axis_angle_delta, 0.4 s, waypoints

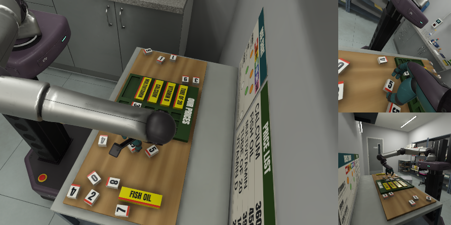R 490 -179 51, 0 0 -100, -77 63 0, 47, tips 15 16 125, 24 78 125, 6 78 125, -10 40 66, -21 39 59. Base. Camera 642 -515 682, -8 61 -79, 97 22 7

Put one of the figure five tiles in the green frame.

position: 0.0 -0.1 -1.9; rotation: 0.01 0.06 1.00 0.8; gripper: 2.5; thumb: 0.0 1.2 0.0; index: 0.0 -1.1 0.0; middle: 0.0 -1.2 0.0; ring: 0.0 0.0 0.0; little: 0.0 0.0 0.0
base: 0.0 0.0 0.0
